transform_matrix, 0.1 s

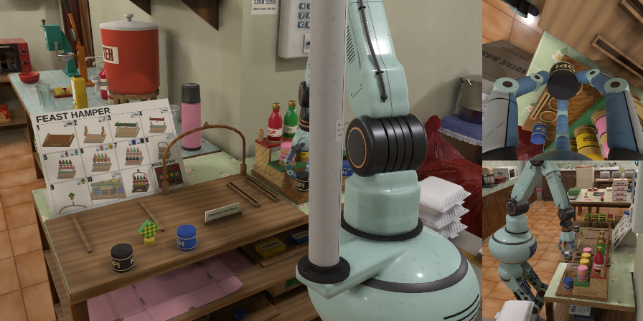R 339 -147 98, 1 1 -100, 100 -3 1, 42, tips 0 -30 146, 26 15 146, -25 14 146. Base. Camera -491 666 634, 75 -52 -40, -56 -83 3
matrix: 0.028 1.000 0.008 0.339 1.000 -0.028 0.007 -0.147 0.007 0.008 -1.000 0.098; gripper: 0.042; thumb: 0.000 -0.030 0.146; index: 0.026 0.015 0.146; middle: -0.025 0.014 0.146
base: 0.000 0.000 0.000

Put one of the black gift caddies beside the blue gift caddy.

matrix: 0.028 1.000 0.008 0.352 1.000 -0.028 -0.002 -0.199 -0.002 0.008 -1.000 0.101; gripper: 0.027; thumb: 0.000 -0.021 0.143; index: 0.015 0.008 0.142; middle: -0.013 0.008 0.142
